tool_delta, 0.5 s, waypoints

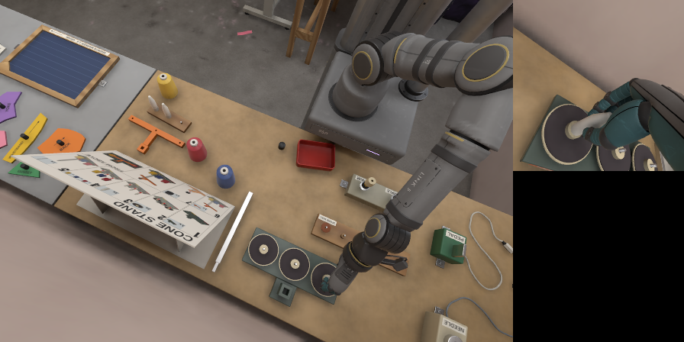R 223 684 -23, 2 100 1, -64 2 -77, 10, tips 12 28 104, 18 53 106, 3 49 105. Base. Camera 761, 5 93 36, 100 -5 0

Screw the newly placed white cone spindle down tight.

R503501498498499530490t505509497i499491498m500498500 B500500500
